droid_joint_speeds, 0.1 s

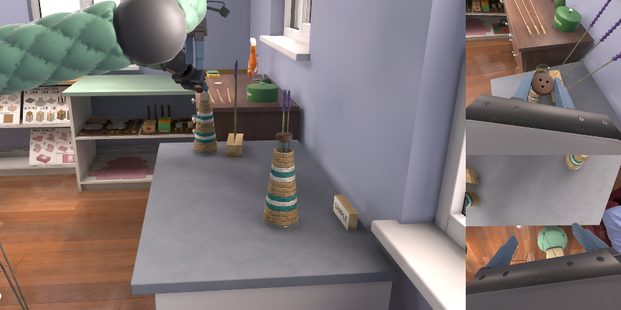R joints 104 28 -85 99 -76 99 -107, 740 -2 414, 0 0 -100, 0 -100 0, 110. L joints 91 53 -93 110 36 -102 -78, 847 388 267, 53 63 -57, 77 -64 0, 41. Torso joints 627. Base. Camera 462 -1205 574, 29 90 -33, 95 -31 0

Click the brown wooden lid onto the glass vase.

[0.00, 0.00, 0.00, 0.00, 0.00, 0.00, 0.00, 0.00, 0.00, -0.01, 0.00, -0.02, 0.00, 0.01, -0.01, 0.71, 0.000, 0.000, 0.000, 0.00]
